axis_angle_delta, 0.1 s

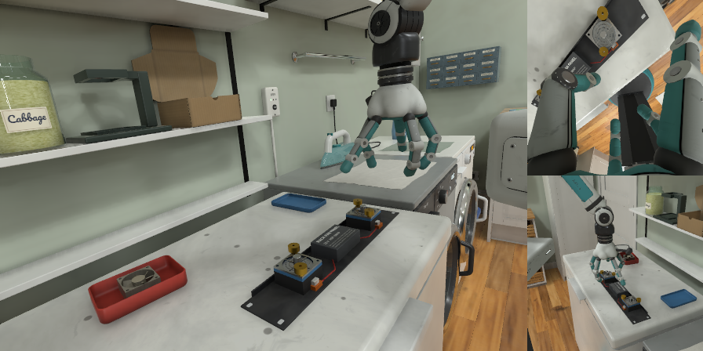R 441 76 170, 0 0 -100, -91 -41 0, 78, tips 0 -48 146, 109 -35 133, 27 38 147, -27 38 146, -112 -36 130. Base. Camera -27 470 313, 94 -25 -24, -29 -95 -11

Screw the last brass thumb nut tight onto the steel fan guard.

position: 0.1 0.0 0.0; rotation: -0.11 0.99 0.00 0.1; gripper: 9.0; thumb: 0.0 -0.5 0.0; index: 0.4 -0.1 -0.4; middle: 0.4 0.5 0.0; ring: -0.4 0.5 0.0; little: -0.1 0.0 0.0
base: 0.0 0.0 0.0
